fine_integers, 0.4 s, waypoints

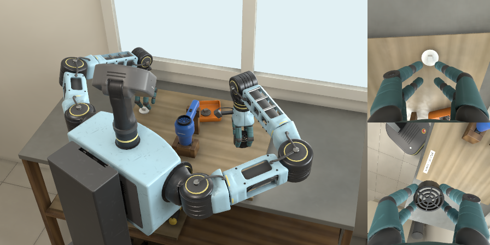R 442 -101 242, 0 0 -100, 70 72 0, 39, tips 19 -27 130, 19 28 131, -19 28 131, -19 -28 131. L 516 437 69, 0 0 -100, 94 35 0, 21, tips 19 19 131, 19 -19 131, -19 -19 131, -19 19 131. Base. Camera -607 -861 1444, 54 53 -66, 67 -74 -5
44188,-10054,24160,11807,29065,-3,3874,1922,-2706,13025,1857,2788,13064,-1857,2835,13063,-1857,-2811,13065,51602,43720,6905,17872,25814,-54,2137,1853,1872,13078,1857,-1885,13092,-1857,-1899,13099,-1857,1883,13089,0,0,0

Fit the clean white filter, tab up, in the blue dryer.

44212,-10107,24149,11659,29173,55,2354,1758,-362,12299,2057,-1097,11271,-1657,-1056,11170,-1657,1099,11166,51922,43807,4027,17941,25735,26,2152,1853,1815,13075,1857,-1857,13085,-1857,-1910,13094,-1857,1900,13088,-7,-57,-1
